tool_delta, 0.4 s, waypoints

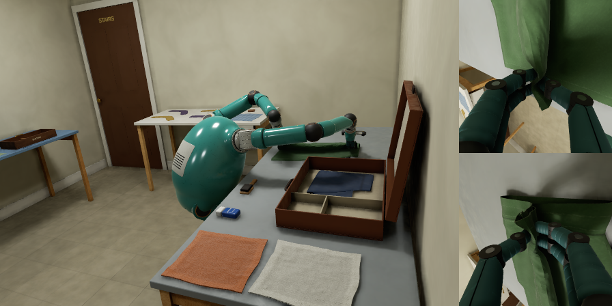R 653 653 1901, 23 79 57, -31 61 -73, 0, tips 0 -11 146, 12 6 146, -12 6 146. L 260 620 1990, 22 82 52, -33 57 -75, 0, tips 0 10 145, 12 -3 146, -12 -3 146. Base. Camera 1506, -3 31 95, 99 10 0

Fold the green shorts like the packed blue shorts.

R502506503503500500499t500535477i500475486m500473485 L500539504508500500500t500469479i500524485m500524485 B500500500
